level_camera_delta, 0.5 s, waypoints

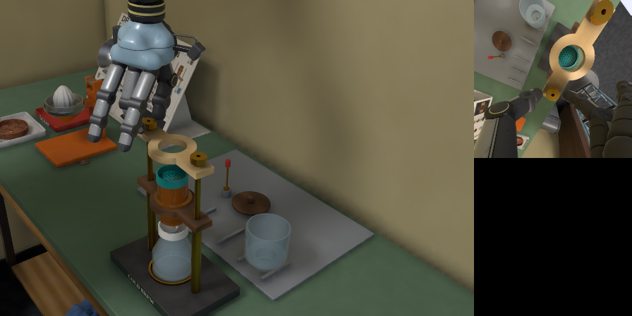R -133 437 867, -1 100 -1, -42 -1 -91, 38, tips 0 -32 176, 30 117 163, 0 30 178, -30 115 165. Base. Camera 771, 3 51 86, 100 -6 0

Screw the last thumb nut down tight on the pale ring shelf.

R499500500501379500499t500500500i500507494m500500500r500509492 B500500500
